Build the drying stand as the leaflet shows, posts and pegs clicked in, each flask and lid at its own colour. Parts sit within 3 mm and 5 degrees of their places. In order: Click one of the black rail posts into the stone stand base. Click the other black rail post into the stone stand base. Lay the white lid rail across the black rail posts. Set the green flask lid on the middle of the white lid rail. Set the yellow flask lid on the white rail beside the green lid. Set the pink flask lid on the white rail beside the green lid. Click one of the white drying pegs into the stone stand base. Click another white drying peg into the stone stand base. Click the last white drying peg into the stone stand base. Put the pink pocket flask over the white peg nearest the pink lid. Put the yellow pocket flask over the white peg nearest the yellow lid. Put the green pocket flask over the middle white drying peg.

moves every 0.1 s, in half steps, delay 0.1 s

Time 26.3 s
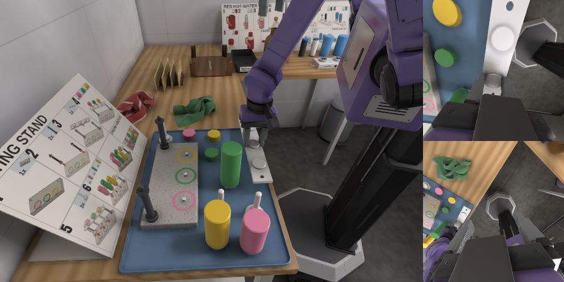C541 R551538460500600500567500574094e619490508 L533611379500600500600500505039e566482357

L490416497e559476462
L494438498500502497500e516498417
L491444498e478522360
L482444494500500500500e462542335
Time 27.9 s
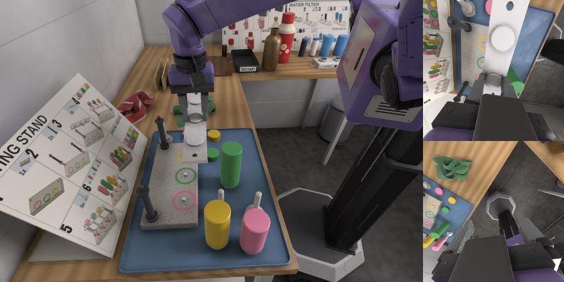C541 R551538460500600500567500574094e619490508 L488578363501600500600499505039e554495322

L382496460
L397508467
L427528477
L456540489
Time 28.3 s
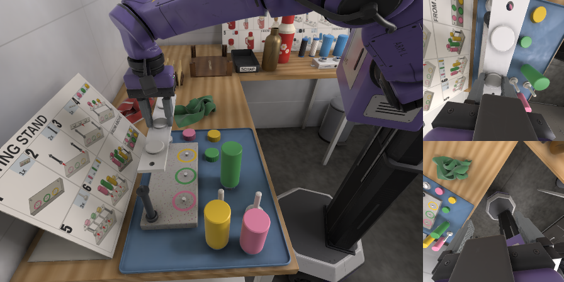C541 R550538460500600500567500574094e619490508 L468577356501600500600499505039e544503327

L480542497
L492534501
L498526503
L500522503
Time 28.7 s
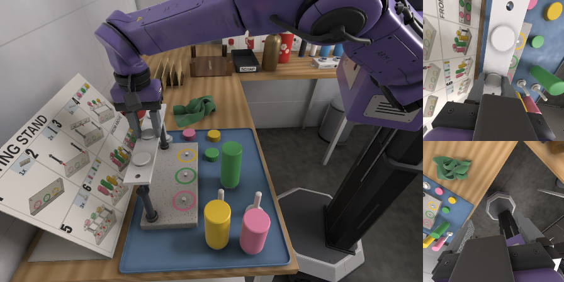C541 R550538460500600500567500574094e619490508 L462583354501600500600499505039e539509330

hold
hold
hold
hold
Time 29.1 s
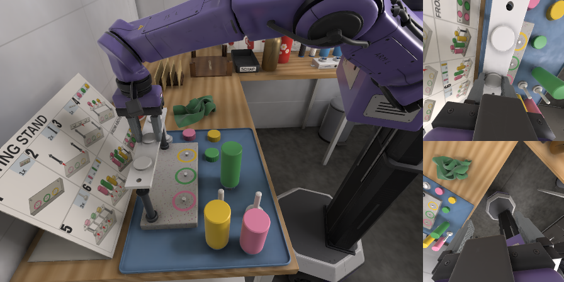C541 R551538460500600500567500574094e619490508 L462586355500600500600500505039e539509330

hold
L502506501
L502514501
L502520501
L500520500
L500520500
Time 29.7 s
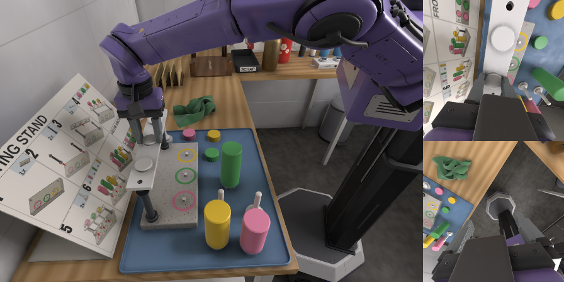C541 R551538460500600500567500574094e619490508 L462588355500600500600500505039e539510330

L500520500
L502520501
L500516500
L500510500
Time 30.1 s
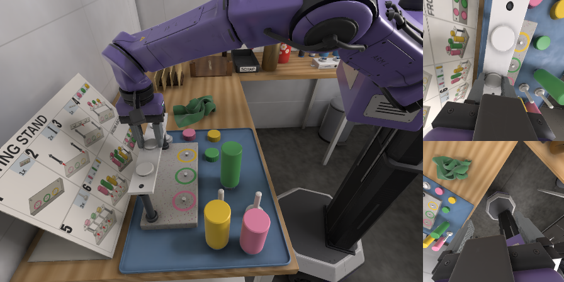C541 R551538460500600500567500574094e619490508 L462592355500600500600500505039e538511330

L500504500
hold
hold
hold
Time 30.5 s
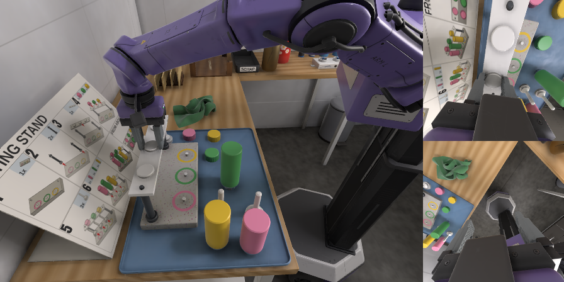C541 R551538460500600500567500574094e619490508 L462593355500600500600500505039e538512330

L500502500500500500513
hold
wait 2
L502490501
L503472502
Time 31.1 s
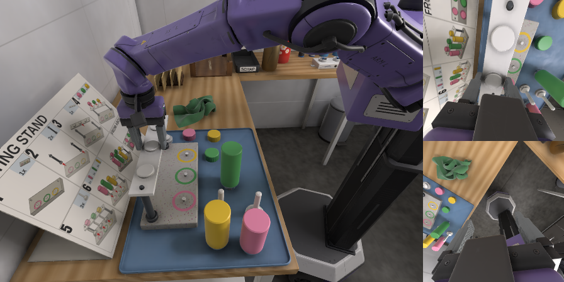C541 R551538460500600500567500574094e619490508 L462593355500600500600500505052e538512330

L519458512500496500500
L543458530500486500500
L571472549500474500510e538446493
L588490559500462500500e543442500
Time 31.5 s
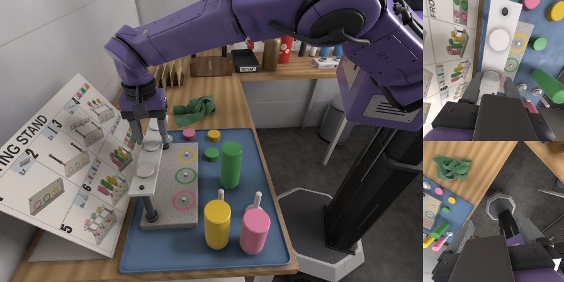C541 R550538460500600500567500574094e619490508 L464588357500600500600500507052e540508330

L596506566500456500500e541444509
L597518567500452500500
L596530566501452498500
L594542562501450498500
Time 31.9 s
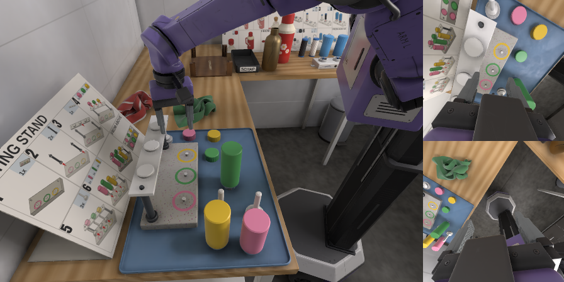C541 R551538460500600500567500574094e619490508 L479587367499600500595501530062e547498331

L586560558501450498500
L575576550500452497500
L558592539501458498500
L541604529501468498500
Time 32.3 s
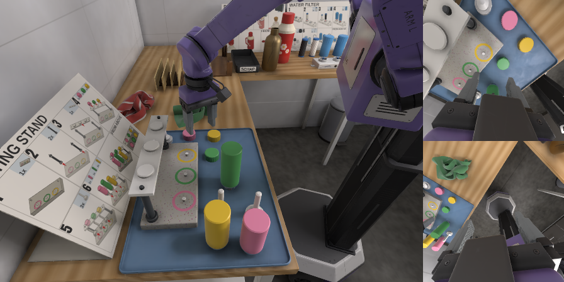C541 R551538460500600500567500574094e619490508 L494596377499600500583501556062e551492339

L525600517500480500500
L514578508
L506554502
L502536501
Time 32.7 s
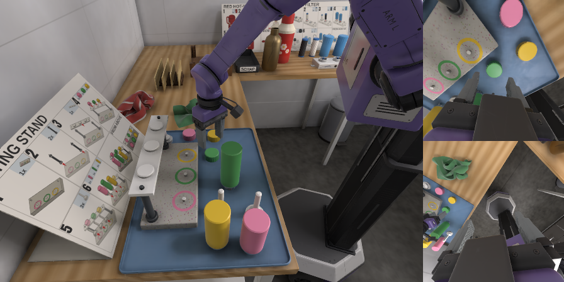C541 R550538460500600500567500574094e619490508 L499613381500600499573501568062e546496348

L500524500
hold
L500504500
hold
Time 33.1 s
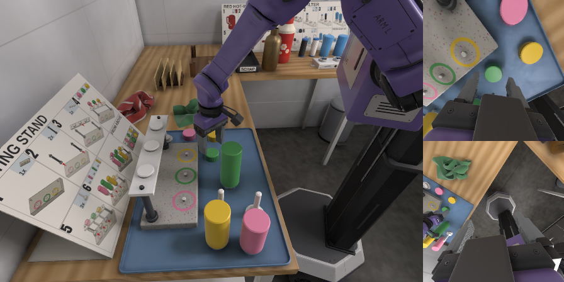C541 R551538460500600500567500574094e619490508 L500618381500600499573501568062e544499349

hold
L500514500
L501528498
L501540498
L500540500
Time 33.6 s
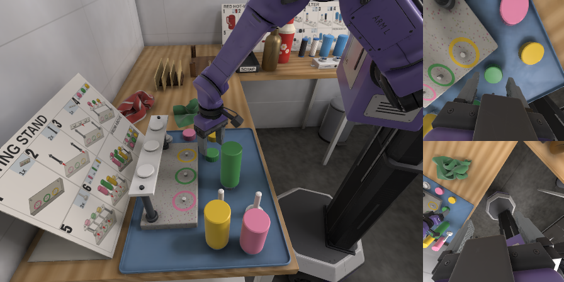C541 R551538460500600500567500574094e619490508 L500620381500600500574501568062e543500350

L500536500
L500526500
L501516498
hold
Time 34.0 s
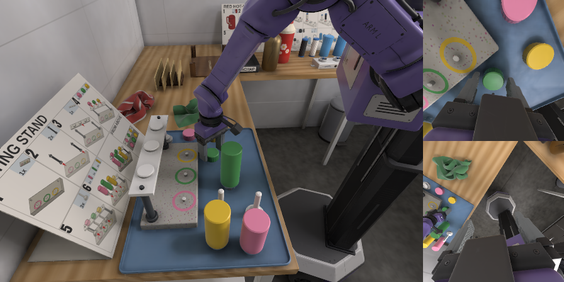C541 R551538460500600500567500574094e619490508 L500626381500600499574500568062e540503352

hold
L500500500500500500460
L500500500500500500460
L500500500500500500460
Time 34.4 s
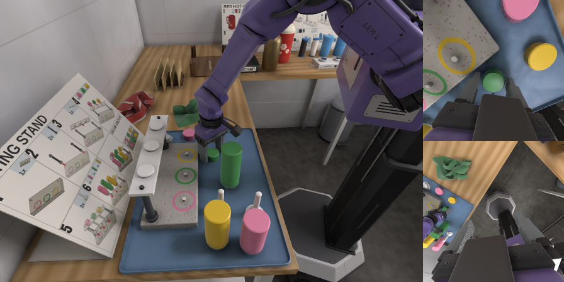C541 R551538460500600500567500574094e619490508 L500627381500600500574501568047e540504352

L500500500500500500490
L500496500500500500490e500500490
L500478500500500500490
L498454499
L492420494
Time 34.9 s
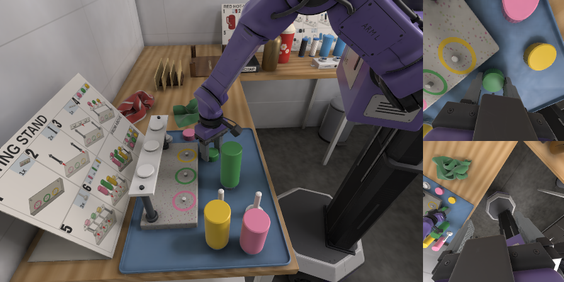C541 R551538460500600500567500574094e619490508 L500626381500600499573501568047e540504351

L484396491
L470382480
L456382469501500498500
L437390457
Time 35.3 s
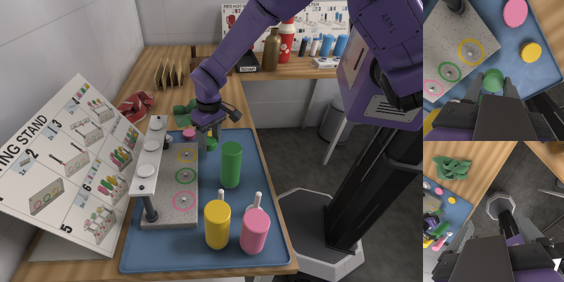C541 R551538460500600500567500574094e619490508 L498611379499600500574501568047e546496345

L424400447
L414412442
L407420437
L403430433
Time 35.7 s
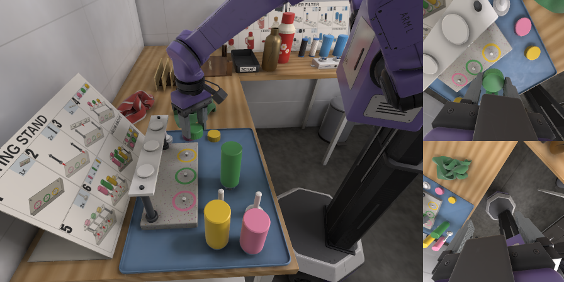C541 R551538460500600500567500574094e619490508 L486593372500600501574500568047e549494338

L401440432
L406456436
L416474441
L440500460
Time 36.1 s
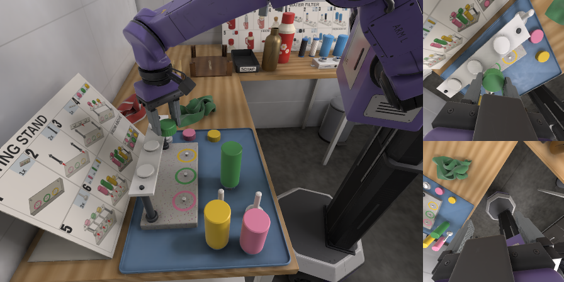C541 R551538460500600500567500574094e619490508 L470582360501600501574499568047e545499335

L465518476
L486528492
L496526499
L500516500
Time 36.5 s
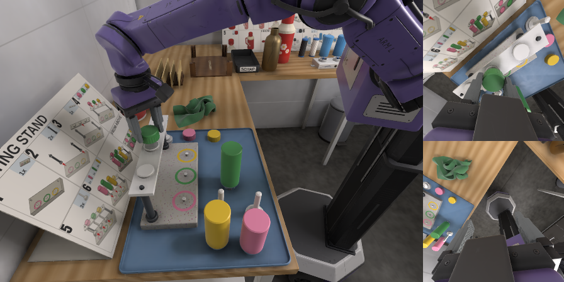C541 R550538460500600500567500574094e619490508 L462584355500600500574500568047e540505336

L500510500
hold
hold
hold
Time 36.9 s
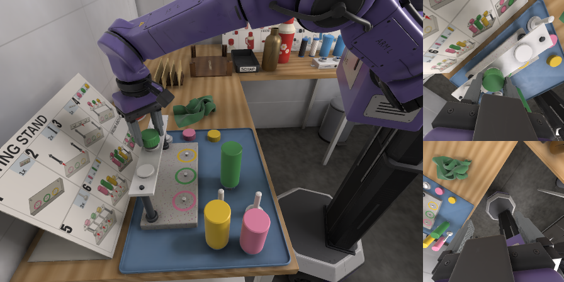C541 R551538460500600500567500574094e619490508 L462586355500600500573500568047e540506336

L501506498
L501512498
L501518498
L500520500
L500518500
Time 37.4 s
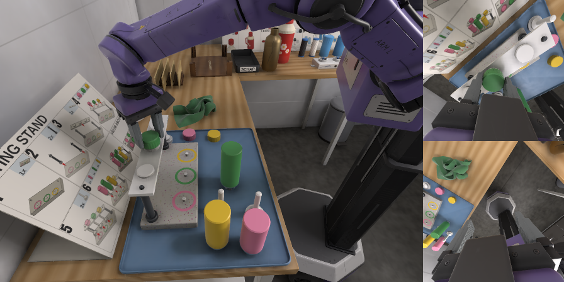C541 R551538460500600500567500574094e619490508 L462588355500600500573500568047e539506336

L500516500
L500510500
hold
L500502500
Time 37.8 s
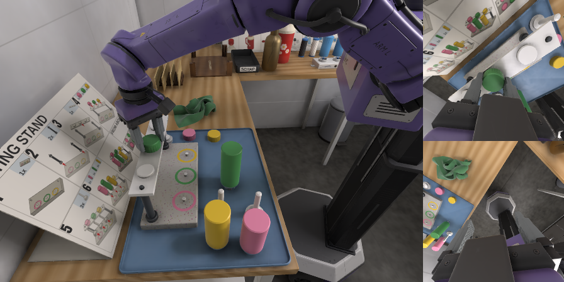C541 R551538460500600500567500574094e619490508 L462591355500600500574500568047e539507336

hold
hold
L500502500500500500513
hold
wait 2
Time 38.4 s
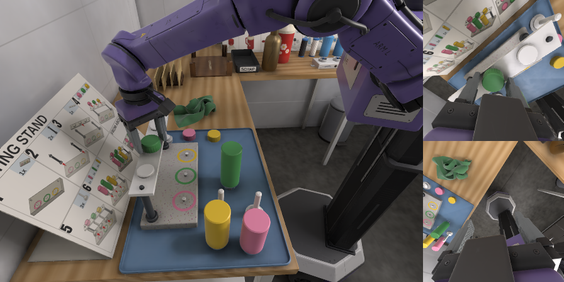C541 R551538460500600500567500574094e619490508 L462591355500600500574500568060e539507336

L500488500
L500468500e507492490
L507450508
L517444521
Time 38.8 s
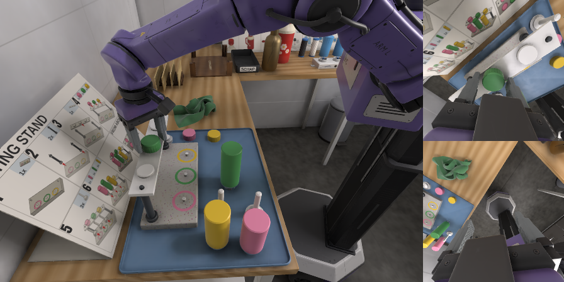C541 R551538460500600500567500574094e619490508 L462589355500600500573500568060e539507336

L536456542500504500508
L553476568500510500500
L569502588500516500500
L576522598500518500500
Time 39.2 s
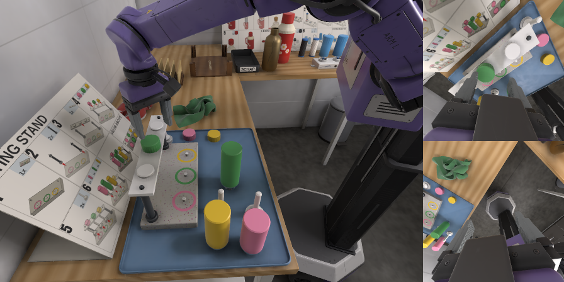C541 R551538460500600500567500574094e619490508 L466582360499600500575500566068e543501336

L578536599498520499500
L578544599501520498500
L577548597501520498500
L576552595501520498500
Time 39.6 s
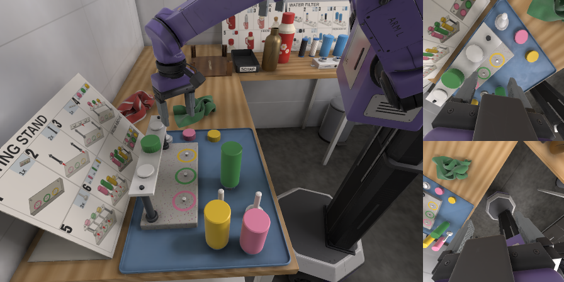C541 R551538460500600500567500574094e619490508 L479586377499600499582501558068e546496341

L574556594500520500500e499500544
L571564592500520500500
L567572587500520500500
L562584577501518498500
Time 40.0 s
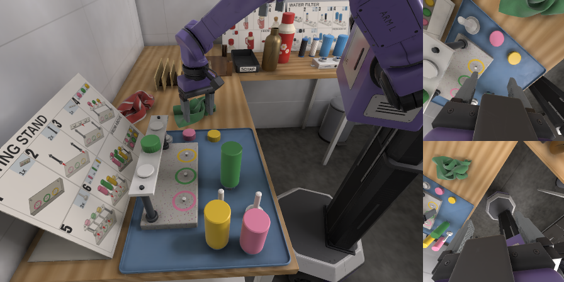C541 R551538460500600500567500574094e619490508 L491596393499600500588501548068e547495349

L550588563501516498500
L536588545
L521574526
L509556512
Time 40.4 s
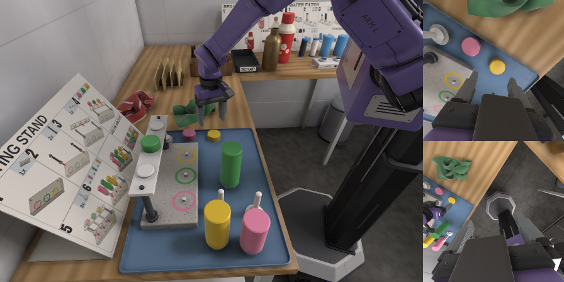C541 R551538460500600500567500574094e619490508 L501610404500600499592500539068e543500358

L503534502
hold
hold
hold
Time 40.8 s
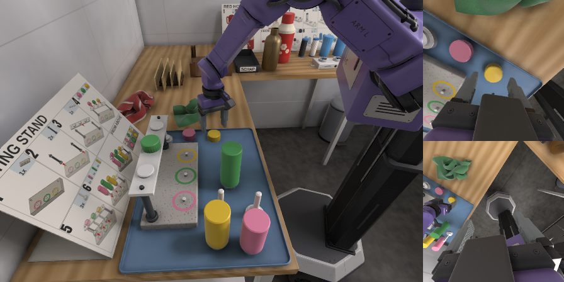C541 R551538460500600500567500574094e619490508 L502618406500600500592500539068e541504362

L500512500
L500528500
L501540498
L500542500
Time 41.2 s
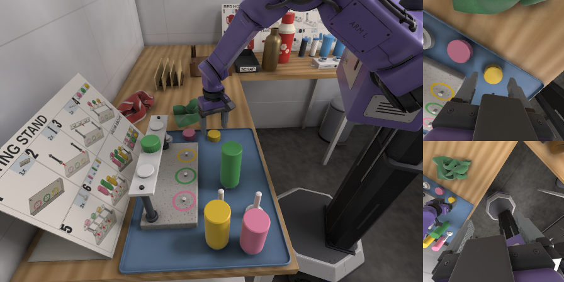C541 R551538460500600500567500574094e619490508 L502620406500600500592500539068e541504362

L500534500
L502528501
hold
hold
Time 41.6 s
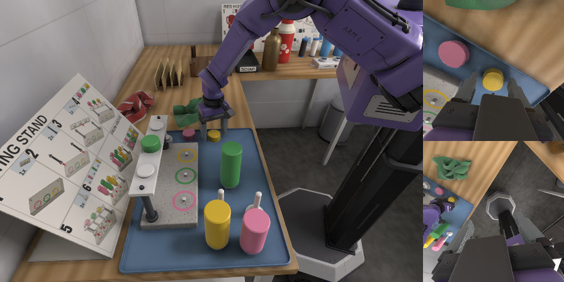C541 R551538460500600500567500574094e619490508 L502626406500600500592500539068e539508364

hold
L500500500500500500460
L500500500500500500460
L500500500500500500460
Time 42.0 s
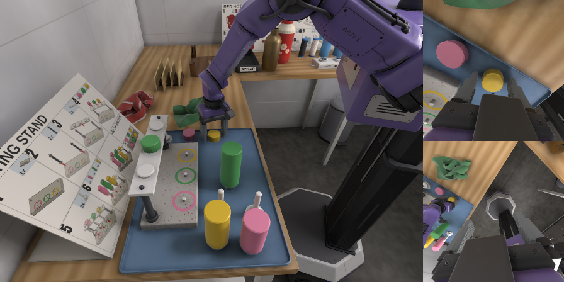C541 R551538460500600500567500574094e619490508 L502627406500600500592500539054e539509365

L500500500500500500490
L500496500500500500490
L500478497500500500490
L497454498
L487420490
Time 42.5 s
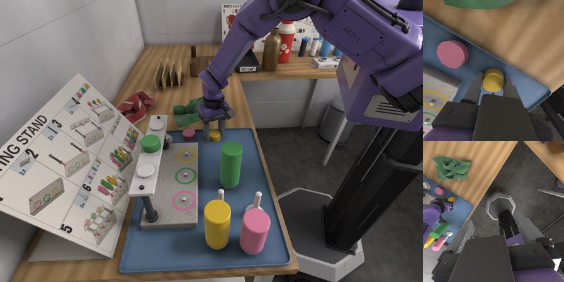C541 R551538460500600500567500574094e619490508 L502626406500600500592500539047e539508364

L476396482
L459384468e523456440
L444386458500500500500e516468437
L427396447
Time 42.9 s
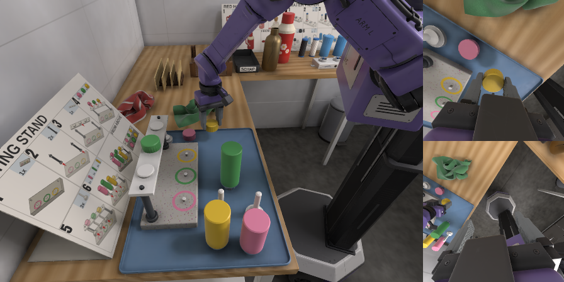C541 R551538460500600500567500574094e619490508 L499611403500600500592500539047e543501358

L416406441
L408416435
L405424433
L403430429
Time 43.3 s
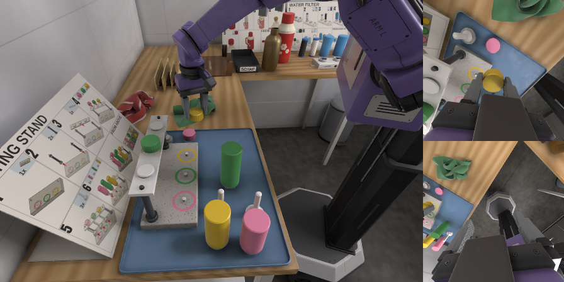C541 R551538460500600500567500574094e619490508 L486594394500600500592500539047e543499348

L402438428
L405450430
L413468436
L437494454
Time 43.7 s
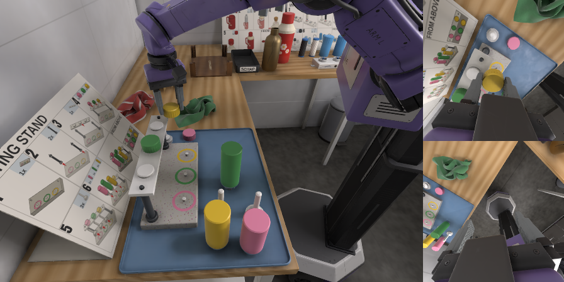C541 R551538460500600500567500574094e619490508 L469583382500600500592500539047e540503345

L461516472
L483528489
L495526496
L500516500
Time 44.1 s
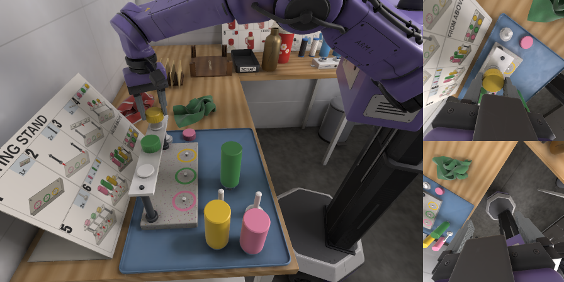C541 R550538460500600500567500574094e619490508 L461584376500600500592500539047e536509345

hold
hold
hold
L502508501
L502514501
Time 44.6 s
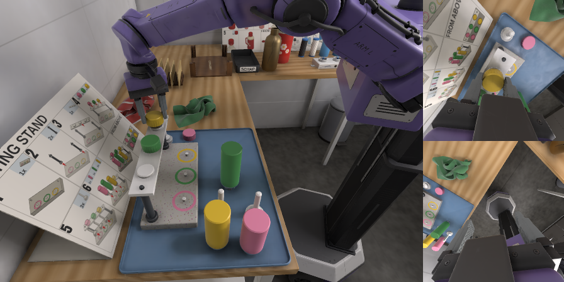C541 R551538460500600500567500574094e619490508 L460586376500600500592500539047e536510345

L502520501
L502520501
L502520501
L500518500
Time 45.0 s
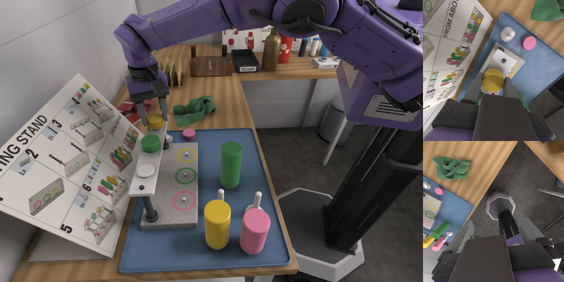C541 R551538460500600500567500574094e619490508 L461588376500600500592500539047e535511345

hold
hold
hold
hold
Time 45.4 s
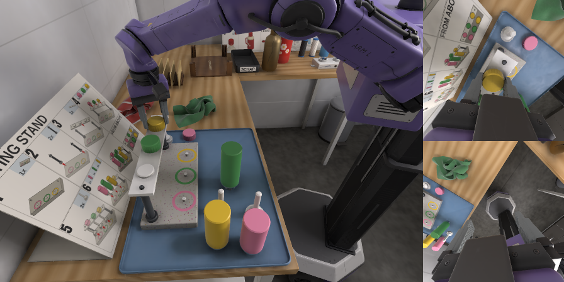C541 R551538460500600500567500574094e619490508 L461590376500600500592500539047e535511346

L500504500500500500513
hold
L500502500
hold
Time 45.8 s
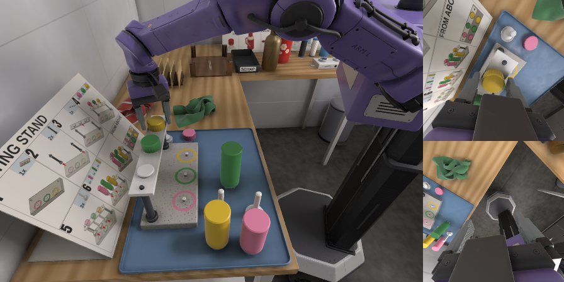C541 R551538460500600500567500574094e619490508 L461591376500600500592500539060e535511346

L500486500
L500466500
L504446508500502500500
L513434523500504500500
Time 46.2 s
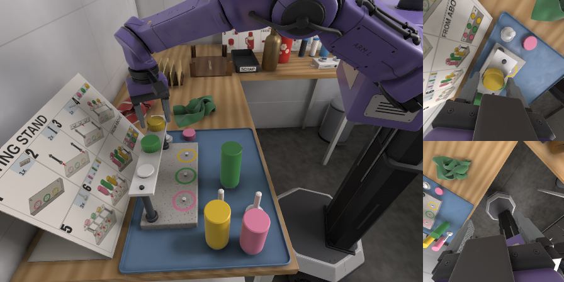C541 R551538460500600500567500574094e619490508 L461588376500600500592500539060e535511345

L529446547500510500508
L545474577500518500500e517474518
L556510598500524500500e512484527
L560540609500528500500e505494536
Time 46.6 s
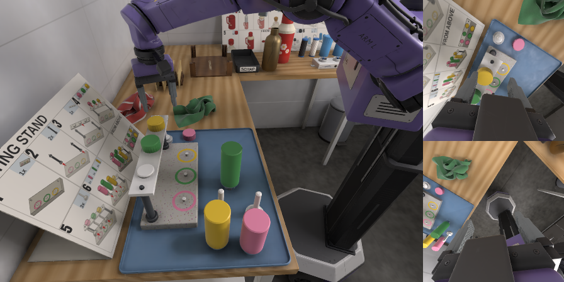C541 R551538460500600500567500574094e619490508 L466580384500600500595500533068e538506347

L557562604500528500500e498504542
L552584590500528500500
L543604573501528498500
L533622553501528498500
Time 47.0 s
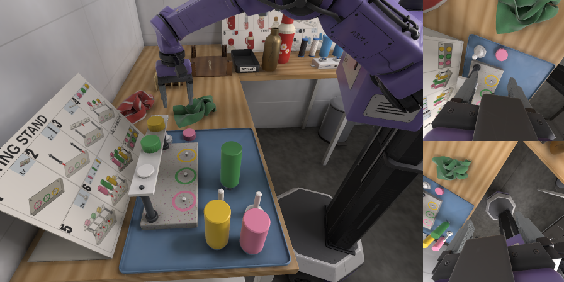C541 R551538460500600500567500574094e619490508 L475591401500600500599501517068e538506354

L521624536501522498500
L513616520500514500500
L506592509
L502564504
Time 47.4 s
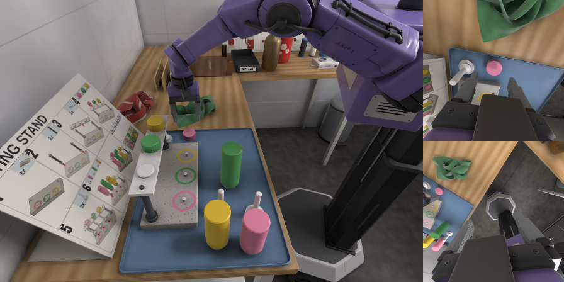C541 R550538460500600500567500574094e619490508 L479611408500600500600500505068e534514359

L500536500
L500516500
hold
hold
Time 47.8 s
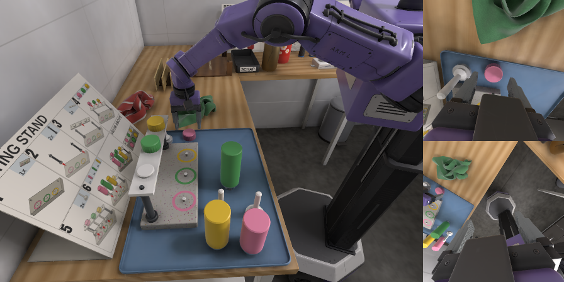C541 R551538460500600500567500574094e619490508 L479618408500600500600500505068e533518361

hold
L500514500
L500528500
L501540498
L500540500
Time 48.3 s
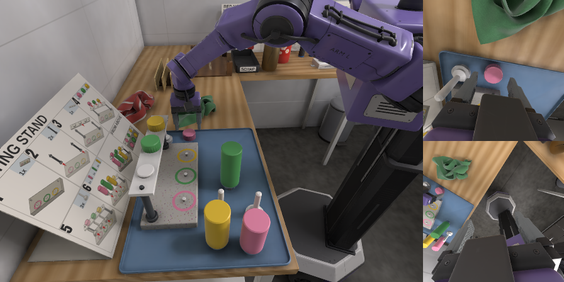C541 R551538460500600500567500574094e619490508 L479620408500600500600500505068e533520362

L501536498
L500528500
hold
hold
